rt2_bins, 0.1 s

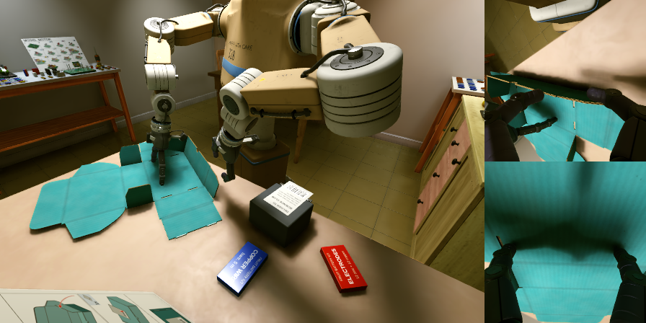R 416 -17 15, 25 -1 -97, 3 100 0, 126, tips 0 -75 146, 0 75 146. L 258 156 82, 2 -51 -86, 5 86 -50, 53, tips 0 35 134, 0 -35 134. Base. Camera 485 678 465, -43 -72 -54, -87 50 2

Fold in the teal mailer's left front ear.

0 128 128 128 128 128 128 15 128 128 128 128 128 128 132 130 125 128 128 128 146 128 128 128 128 128 128 128 128 128
